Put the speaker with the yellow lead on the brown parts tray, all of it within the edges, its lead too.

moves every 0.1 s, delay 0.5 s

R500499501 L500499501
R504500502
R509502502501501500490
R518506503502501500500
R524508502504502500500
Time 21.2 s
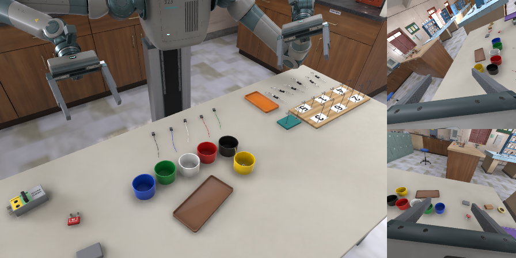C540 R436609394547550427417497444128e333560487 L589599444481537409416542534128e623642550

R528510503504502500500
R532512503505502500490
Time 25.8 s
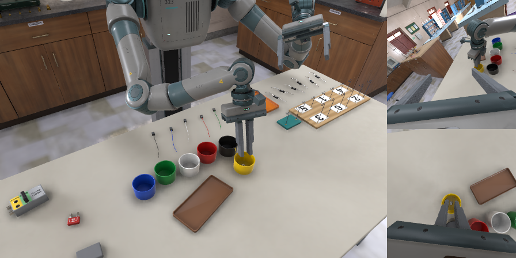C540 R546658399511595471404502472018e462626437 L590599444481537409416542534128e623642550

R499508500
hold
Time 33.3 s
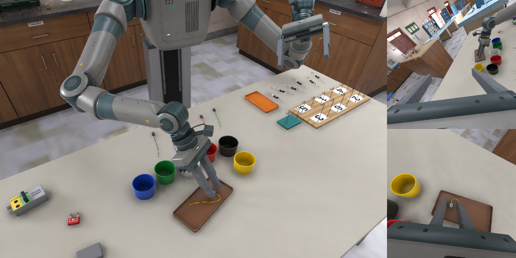C540 R520669372546585474450500414031e413617429 L590599444481537409416542534128e623642550

R485462508500511500500
R489474506500508500500
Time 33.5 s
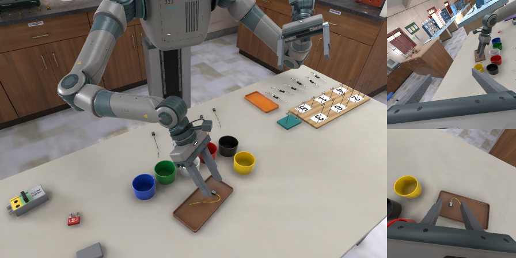C540 R518664373545585472447500415057e412616429 L590599444481537409416542534128e623642550

R494485503
R497493502
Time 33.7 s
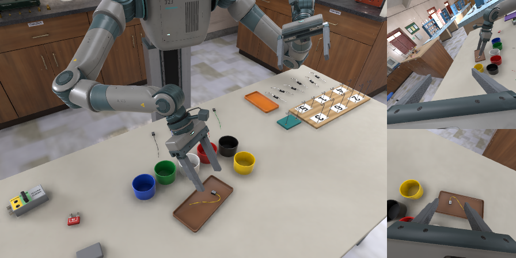C540 R515656374543585469441500419081e409613428 L590599444481537409416542534128e623642550

hold
hold
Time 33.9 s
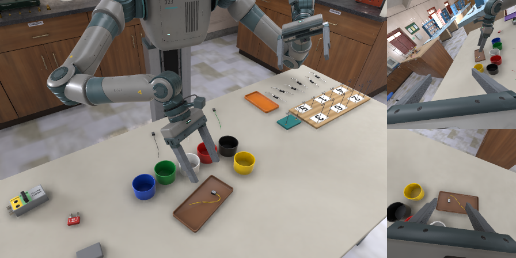C540 R512648376540585465435500424090e407609428 L590599444481537409416542534128e623642550

hold
hold
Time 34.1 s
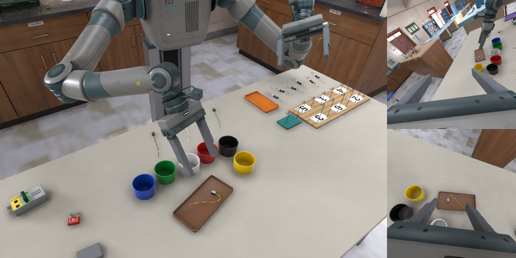C540 R510644376539585463431500427090e405607427 L590599444481537409416542534128e623642550

hold
hold
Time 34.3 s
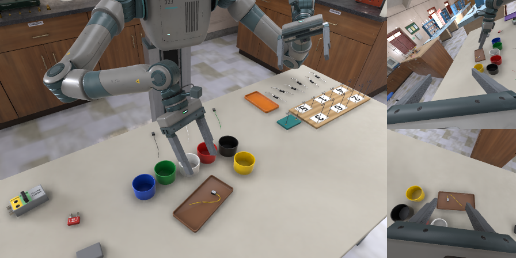C540 R510644377538585463431500428090e405606427 L590599444481537409416542534128e623642550

hold
hold
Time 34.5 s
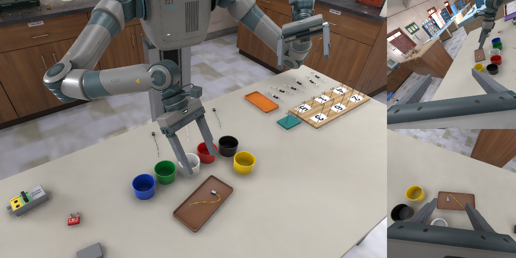C540 R510643377538585463431500428090e405606427 L590599444481537409416542534128e623642550

hold
hold
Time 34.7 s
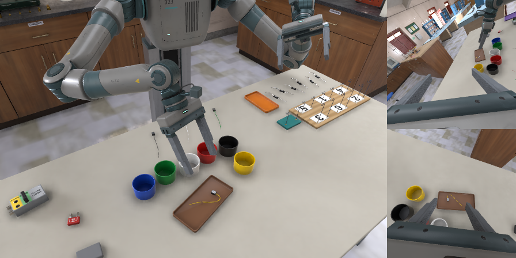C540 R510643377538585463431500428090e405606427 L590599444481537409416542534128e623642550

hold
hold
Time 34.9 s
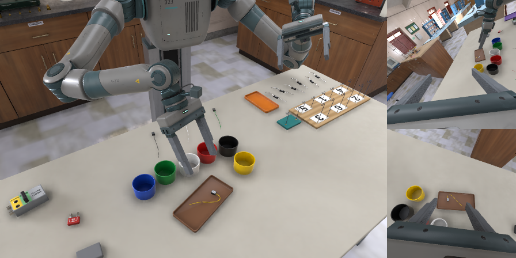C540 R510643377538585463431500428090e405606427 L590599444481537409416542534128e623642550

hold
hold
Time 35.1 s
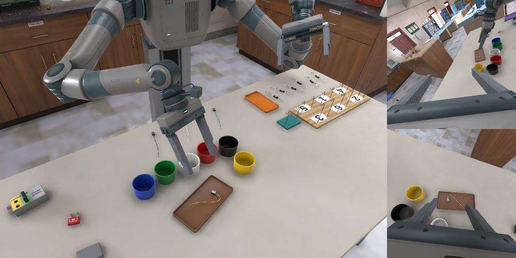C540 R510643377538585463431500428090e405606427 L590599444481537409416542534128e623642550

done
